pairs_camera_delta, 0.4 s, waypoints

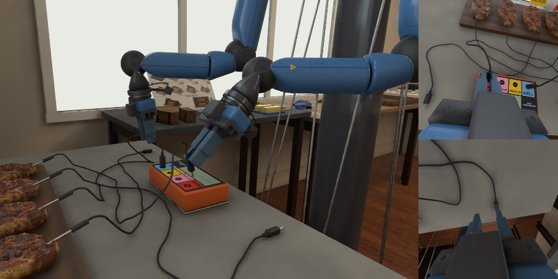R -187 -7 953, 12 94 33, -56 -21 80, 36. L -29 36 609, -61 77 -19, -53 -22 82, 11. Base. Camera 1132, 2 -97 -25

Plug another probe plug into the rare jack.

R: position x=-13 y=+4 z=+20 rotation rx=+7.9 ry=+2.7 rz=-10.2 | L: position x=-4 y=+10 z=+8 rotation rx=-7.6 ry=-2.8 rz=+11.9 grip=-11 | base forward=+0 left=-1 turn_left=+0.0
